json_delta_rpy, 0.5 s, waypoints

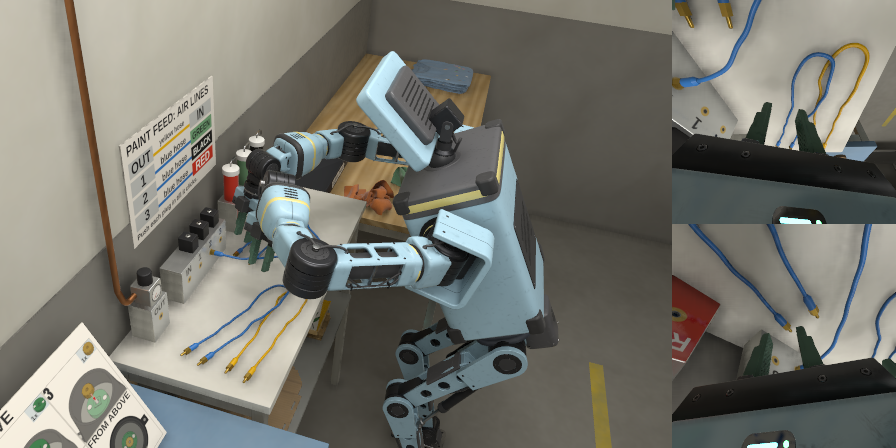R 608 127 64, 17 26 -95, -85 53 0, 34. L 507 264 95, 11 30 -95, -93 38 1, 34. Base. Camera 75 1374 1059, 18 -80 -57, -96 -27 8

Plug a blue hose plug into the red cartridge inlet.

{"right": {"position": {"x": 10.5, "y": 11.0, "z": -46.4}, "rotation": {"roll": -3.1, "pitch": -5.1, "yaw": 0.1}}, "left": {"position": {"x": 0.2, "y": -0.2, "z": 0.2}, "rotation": {"roll": 0.0, "pitch": 0.0, "yaw": -0.1}}, "base": {"forward": -0.1, "left": 0.0, "turn_left": 0.0}}
